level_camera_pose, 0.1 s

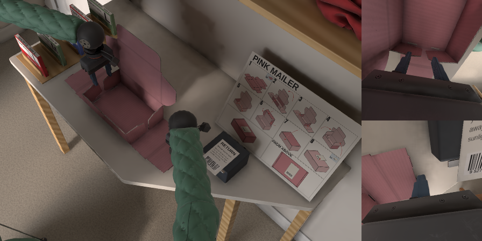R 3 1159 635, 0 100 0, 70 0 -72, 0. L -292 1096 943, 0 100 0, -72 1 -69, 53. Base. Camera 1185, 0 82 57, 100 0 0
R501790409500600500570500428000 L427774486500600500428501431053 B500500500

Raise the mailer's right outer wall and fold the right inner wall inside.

R500793410500600500570500429000 L427776486500600500428500431053
